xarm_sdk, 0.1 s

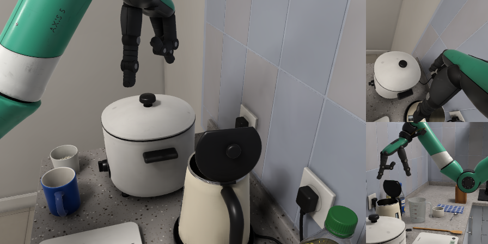R 663 -339 384, 0 0 -100, 100 0 0, 83, tips 21 -14 152, 22 126 154, 8 55 99. Camera 179 -668 594, 76 41 -50, 48 -88 0
arm.set_servo_cartesian([662.9, -338.9, 383.9, 180.0, 0.0, 90.0])
arm.set_gripper_position(596)
arm.move_thumb(21.4, -13.7, 151.9)
arm.move_index(21.9, 125.5, 154.1)
arm.move_middle(8.4, 54.6, 99.0)

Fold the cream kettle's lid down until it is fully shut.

arm.set_servo_cartesian([662.8, -339.0, 383.7, 180.0, 0.0, 89.9])
arm.set_gripper_position(584)
arm.move_thumb(21.2, -13.5, 151.9)
arm.move_index(20.9, 124.5, 154.1)
arm.move_middle(8.4, 54.6, 93.0)
